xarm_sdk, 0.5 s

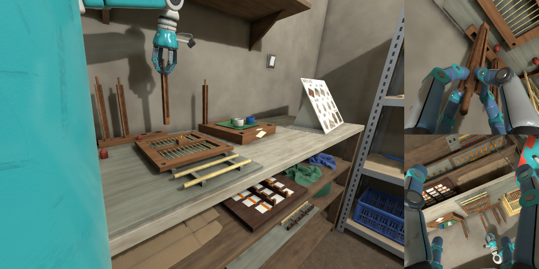R 368 -203 295, -15 62 -77, -39 68 62, 126, tips 0 -73 123, 72 0 123, 0 72 123, -72 0 123. L 377 672 278, -3 29 -96, 7 -95 -29, 12, tips 0 12 123, 12 0 122, 0 -13 122, -12 0 122. Base. Head 55 16. Camera 131 77 215, 55 79 -28, 82 -57 0
right.set_servo_cartesian([368.3, -202.9, 295.1, 141.0, 8.1, -156.4])
right.set_gripper_position(850)
right.move_thumb(0.0, -72.6, 123.2)
right.move_index(72.4, 0.0, 123.3)
right.move_middle(0.0, 72.4, 123.3)
right.move_ring(-72.4, 0.0, 123.3)
left.set_servo_cartesian([377.3, 672.3, 278.1, -163.2, 0.3, 4.3])
left.set_gripper_position(79)
left.move_thumb(0.0, 12.2, 123.2)
left.move_index(12.4, 0.0, 122.4)
left.move_middle(0.0, -12.9, 122.1)
left.move_ring(-12.5, 0.0, 122.4)
base.move(0.0, 0.0, 0.0)
head.move(55.0, 16.1)

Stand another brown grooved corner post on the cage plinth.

right.set_servo_cartesian([367.9, -202.9, 295.3, 141.0, 8.1, -156.4])
right.move_thumb(0.0, -72.5, 123.2)
right.move_middle(0.0, 72.3, 123.3)
left.set_servo_cartesian([386.6, 665.3, 282.4, -163.2, 0.3, 4.2])
left.set_gripper_position(0)
left.move_thumb(0.0, -3.5, 114.3)
left.move_index(-7.1, 0.0, 110.3)
left.move_middle(0.0, 8.2, 108.8)
left.move_ring(7.2, 0.0, 110.3)
base.move(0.1, 0.0, 0.0)
